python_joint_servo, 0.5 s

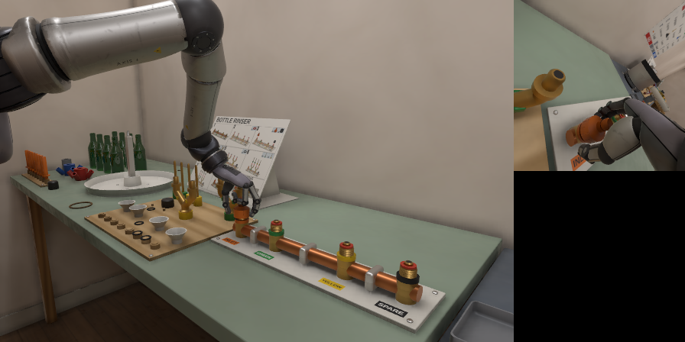R joints 117 44 30 107 68 73 -39, 469 -292 63, 0 -1 -100, 25 -97 1, 46, tips 12 10 104, 19 68 105, 5 69 106, -8 34 56. Torso joints 760. Base. Camera -184 -717 318, 85 49 -20, 50 -87 -1
arm.servo_j([2.034, 0.767, 0.522, 1.873, 1.189, 1.274, -0.681])
arm.gripper.move(0.046)
arm.move_thumb(0.012, 0.010, 0.104)
arm.move_index(0.019, 0.068, 0.105)
arm.move_middle(0.005, 0.069, 0.106)
arm.move_ring(-0.008, 0.034, 0.056)
torso.move(0.760)
base.move(0.000, 0.000, 0.000)

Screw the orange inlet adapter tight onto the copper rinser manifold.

arm.servo_j([2.368, 1.035, 0.112, 2.031, 0.578, 0.531, -1.445])
torso.move(0.761)
